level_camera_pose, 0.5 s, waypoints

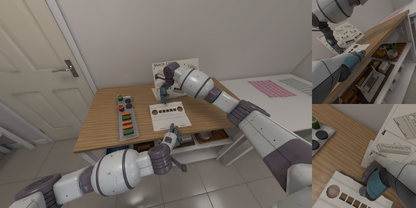R 63 536 609, 2 88 -48, -15 47 87, 18, tips 22 38 153, 30 77 154, 6 77 154. L 86 627 294, 6 98 19, -31 20 -93, 35, tips 73 -128 92, 36 -177 119, 7 -190 124. Camera 1389, 0 68 73, 100 0 0
R516634402502588452485547587018t500500500i500500500m500500500 L522657323506598519469520407035t500500500i500500500m500500500

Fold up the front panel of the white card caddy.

R516638402501588453484547587018 L521660322504599510469511405022i501499500m500531526
